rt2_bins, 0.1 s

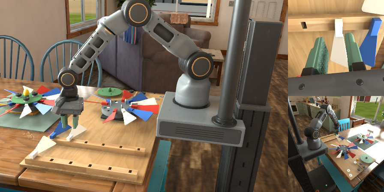R 515 202 863, 0 3 -100, 99 15 0, 30. Base. Camera 78 1111 1353, 15 -92 -35, -98 -18 4

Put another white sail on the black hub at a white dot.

0 129 130 121 128 128 122 174 128 128 128
